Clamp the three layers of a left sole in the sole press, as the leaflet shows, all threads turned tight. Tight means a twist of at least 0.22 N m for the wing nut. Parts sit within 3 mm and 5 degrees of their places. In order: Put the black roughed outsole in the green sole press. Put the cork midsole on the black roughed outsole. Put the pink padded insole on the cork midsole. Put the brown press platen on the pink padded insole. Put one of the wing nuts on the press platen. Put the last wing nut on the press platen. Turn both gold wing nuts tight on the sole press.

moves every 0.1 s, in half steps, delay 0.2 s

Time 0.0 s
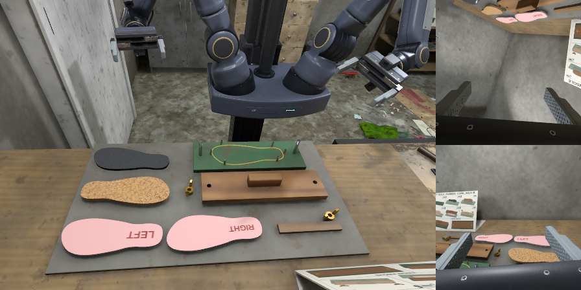C544 R451578405528507404404500472110e475507457 L586580383417512446555525420110e637508459

hold
B500496500
R501500503 B501486500
R497500501 L497498501 B501472500
L493498501 B501459500
B502448499
B502440499
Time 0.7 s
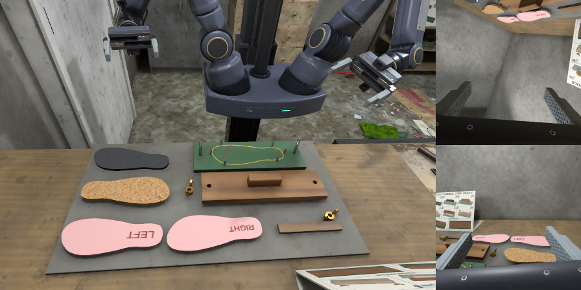C544 R444578404527507404404499473110e469507456 L580580382417512446555525420110e631508458

B502436499
R499500502 B502436500
B503439500
B502445500
B502455499
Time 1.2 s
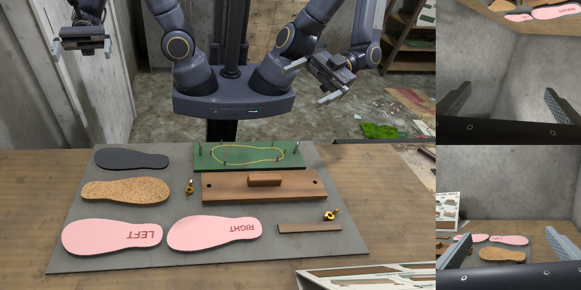C544 R412578400527507404404500473110e439507453 L547580378417513446555525420110e601508454

B501467499
B501481500
hold
hold
L504500502
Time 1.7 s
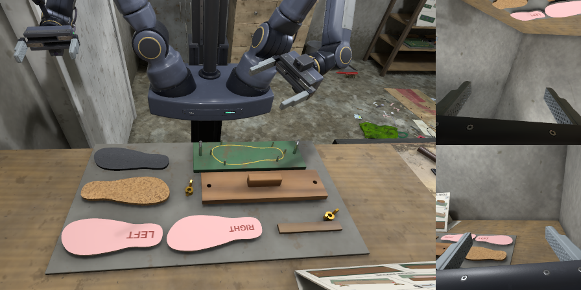C544 R394578398527507404404500473110e419507450 L529580376417513446555525420110e580508451

hold
hold
hold
hold
R508508493504494502500 L506508497501508494500
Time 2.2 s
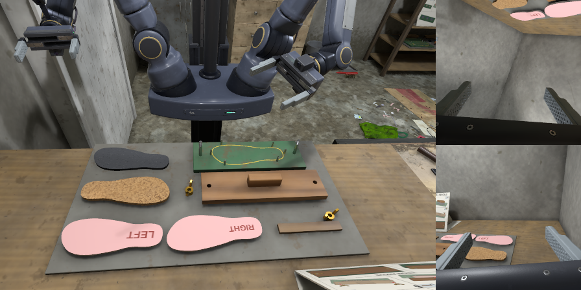C544 R394578398527507404404500473110e418507450 L530580376416513446555525420110e580508451

R517520484510486503500 L512516490501518485500
R533536468519474508500 L521530477499534472500
R546550452527462512492 L532544470496548461460
R555564439532452517500 L541556461490556451500
R559572436533448522500 L549562456484558446500
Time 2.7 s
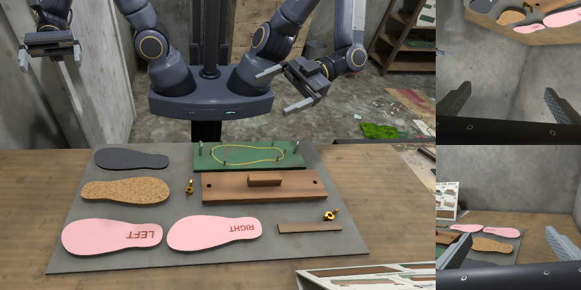C544 R399584393539517410408499460110e418507450 L533584373411525462543517411110e581509447

R562576443533446527500 L550562454478558447500
R565574451531446530500 L552560453475556450500
R571574465528446533500 L555560452475552453500
R575572479524446536500 L556558451477552454500
R580572491520446538500 L556558451479550455500
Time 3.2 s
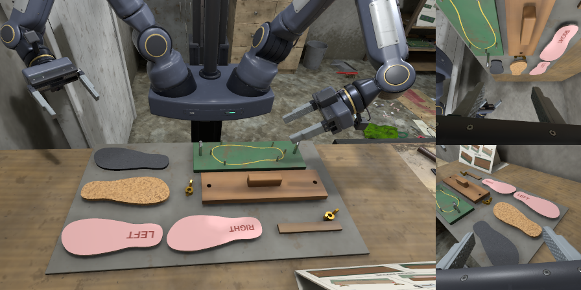C544 R415603377567551447438499421102e410511445 L546601361421562499494491401070e581517425

R579570497516448538500 L554556450481550456500
R575564499511450538500 L557558449482550454500
R564556498507456533500 L559558445482552454500
R546540499505468525500 L562556444480552453500
R527524501502480517500 L559552445477552454500
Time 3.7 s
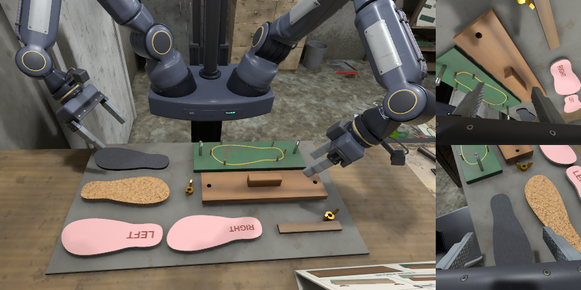C544 R435622375560579489482500402102e406516434 L561616347457589515445487417070e575526408

R512510502 L554548445474550459500
R505504503 L548542449472546467500
L537532461478536477500
L523518478484522487500
L510508490489510494500
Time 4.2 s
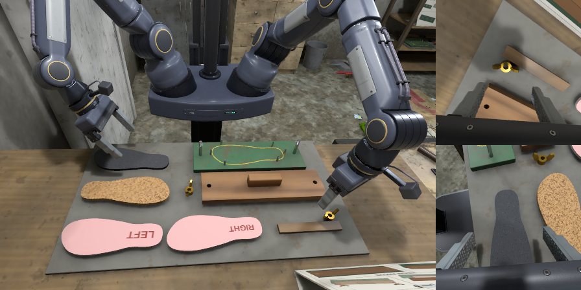C544 R440627374553585497494500400102e407517427 L575630331497600504412500453070e567534398

hold
hold
L501500503
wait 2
R501498503 L500498504
hold
L501498503
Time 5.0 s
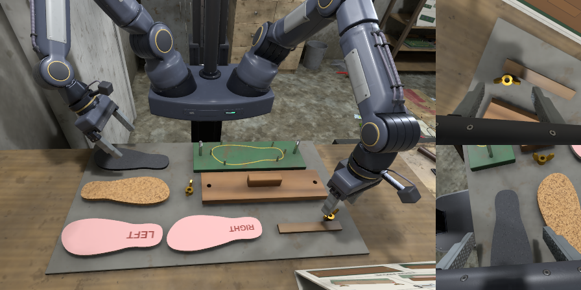C544 R440627374553585497494500400102e407517427 L577631330500600500410500457070e567534398

R501498503
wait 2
R501512503
R502528501
R502550501
R502566501500498500500e468542458
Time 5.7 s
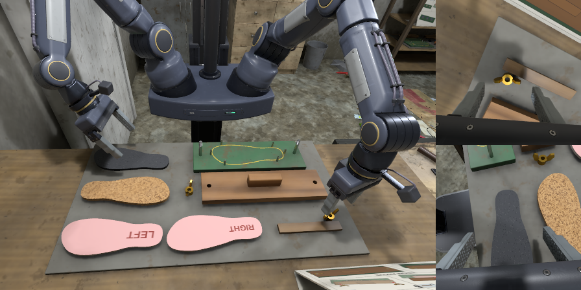C544 R441628375553585497494500400102e406519426 L577631330500600500410500457070e567534398

R503566504
R502550501
R501530503
R501514503
R501504503
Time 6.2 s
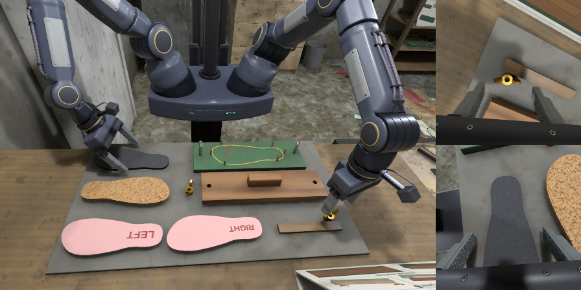C544 R441642374554584498495500400102e400527418 L577631330500600500410500457070e567534398

hold
hold
R502498501500500500460
R502498501500500500460
R500498500500500500460
R499500502500500500463
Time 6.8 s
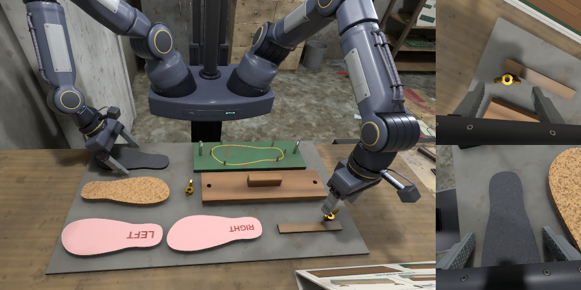C544 R441644374553585498495500400097e399528416 L577631330500600500410500457070e567534398

hold
R501500503
hold
hold
hold
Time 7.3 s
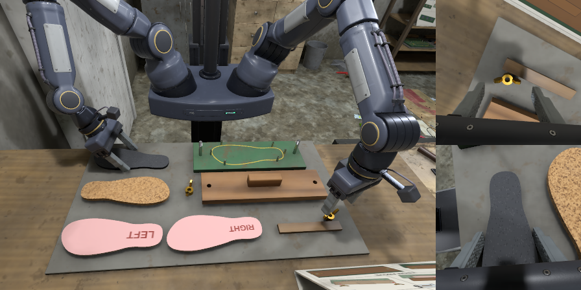C544 R441644374553585498495500400072e399528416 L577631330500600500410500457070e567534398

hold
R501490503
R503478504
R512458502
R525442504
R546424507500498500500
R570420510500496500500
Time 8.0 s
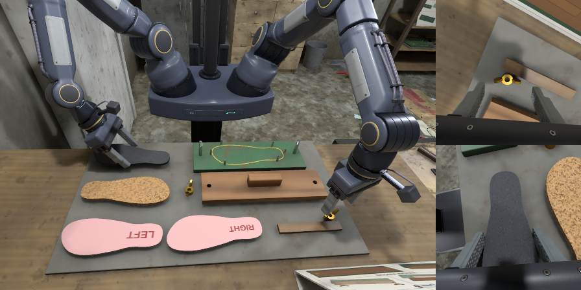C544 R443637375553585497495500400072e403523421 L577631330500600500410500457070e567534398

R594426512500496500500
R609442513500496500500
R615460514499494497500
R617476515499494497500
R617490515501494498500
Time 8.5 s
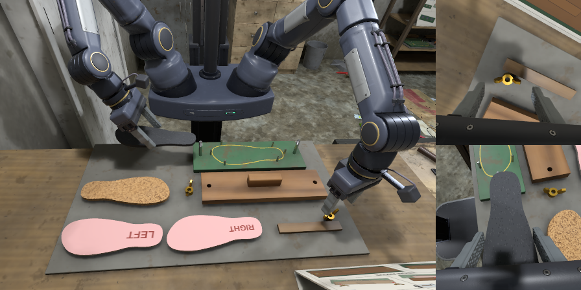C544 R464621377553585499498500400072e412514427 L577631330500600500410500457070e567534398

R615496514500494500500
R615498514e536508446
R615498514498496499500
R615498514499494497500
R613502513499494497500
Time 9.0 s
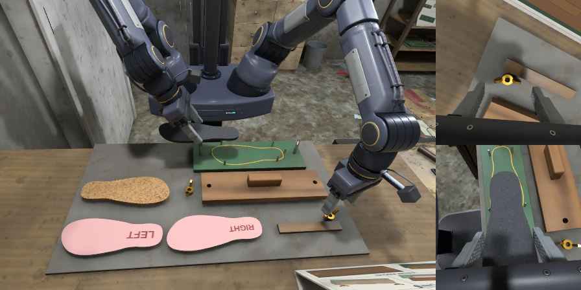C544 R497619381553585502504500400072e423515415 L577631330500600500410500457070e567534398

R609514513499496497500
R600528513500496500500
R579540508500496500500
R558546506
R529540504
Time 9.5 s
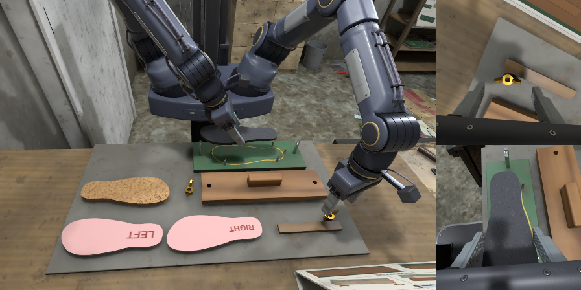C544 R522623384553584505508501400072e439517405 L577631330500600500410500457070e567534398

R512526504
R500512500
hold
hold
hold
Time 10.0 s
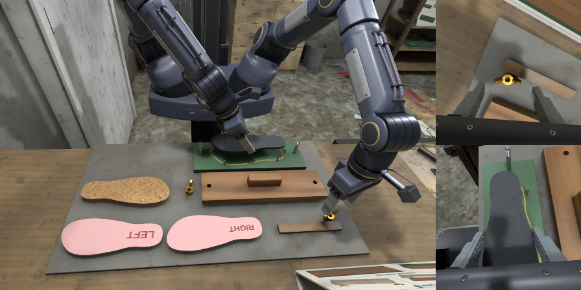C544 R528631384554584505508501400072e448522397 L577631330500600500410500457070e567534398

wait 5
R495496497499500506500
R490494493498500512500
R490498490498500517500
R489508492499500515500
R494516494499500511500
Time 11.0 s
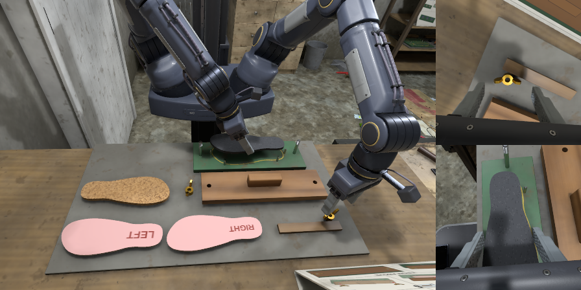C544 R527631383549587504509500400072e452520400 L577631330500600500410500457070e567534398

R501522498
R508518502
R514512503
R514506503500500496500
R510508503500500491500
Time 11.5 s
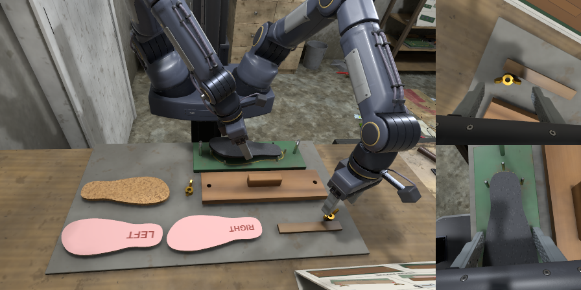C544 R527635382543590504509500400072e458521399 L577631330500600500410500457070e567534398

R504514502500500487500
R499518502501500485500
R499514502500500487500
R499508502500500491526
R499504502
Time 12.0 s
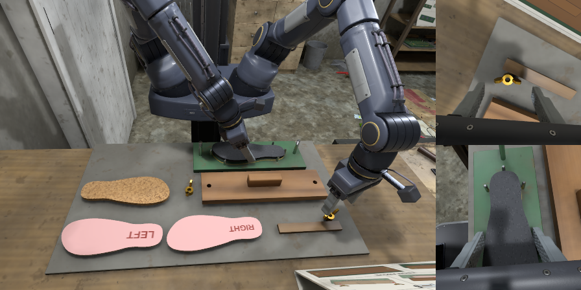C544 R529639382550586504509500400072e454526393 L577631330500600500410500457070e567534398

R499502502501500498500
R499500502
hold
hold
hold
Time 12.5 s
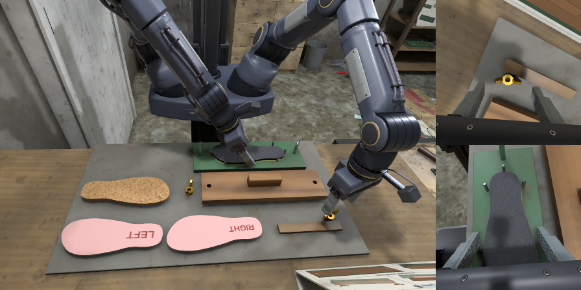C544 R529640382554584505509500400098e451529390 L577631330500600500410500457070e567534398

hold
R497488501500502500500
R492474498500508500500
R482460491499520497500
R471454482498534495500
R456460472498552490500
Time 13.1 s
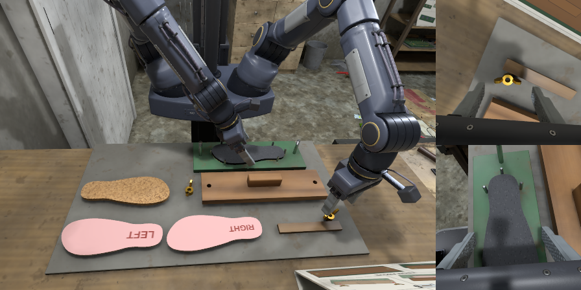C544 R528637381554584503504500400098e450527392 L577631330500600500410500457070e567534398

R445470466498566487500
R437484462496572486500
R434492458492576485504e480490516
R431496459490576485500e494496508
R432496461489574487500
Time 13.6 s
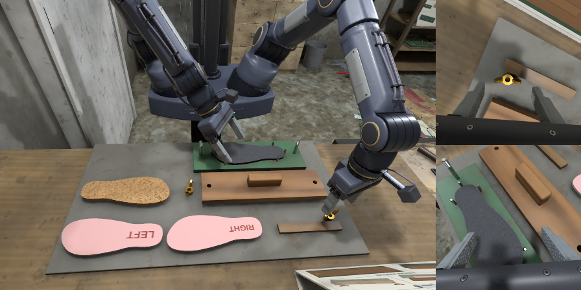C544 R515629373555578471453500412098e441519402 L577631330500600500410500457070e567534398

R430496460489576492500
R428496461488576493500
R426498465490574497500
R425500467494574499500
R424498468496576500500
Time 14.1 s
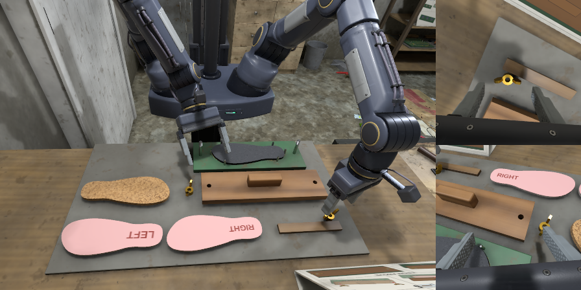C544 R495628361525569431406500467102e444519402 L577631330500600500410500457070e567534398

R425498471500576500500
R426498474504576500500
R426498476507576499500
R426496476511576497500
R429494480510574494500
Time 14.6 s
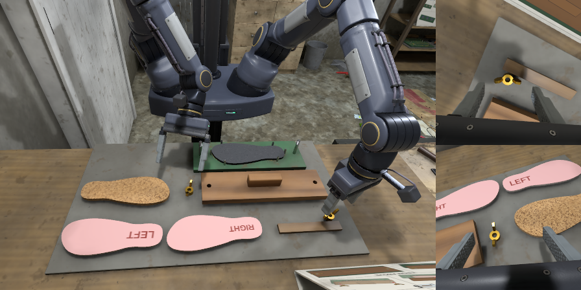C544 R477628354480569430404500528102e450519401 L577631330500600500410500457070e567534398

R429492480512576490500
R432490484511574488500
R432488484509574487500
R435488486508574486500
R440490484507570488500
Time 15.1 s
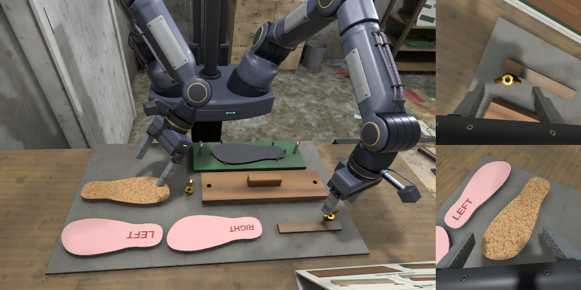C544 R457626348447578467448501586102e446521399 L577631330500600500410500457070e567534398

R448492486503560490500
R464494492501544494500
R477494497499528497500
R488496498500514500500
R496498500500504500500
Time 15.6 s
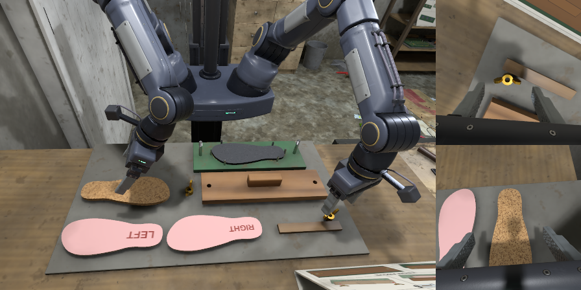C544 R446624345445583495492500600102e442524396 L577631330500600500410500457070e567534398

hold
hold
hold
R499512502
R499528502
R498552504
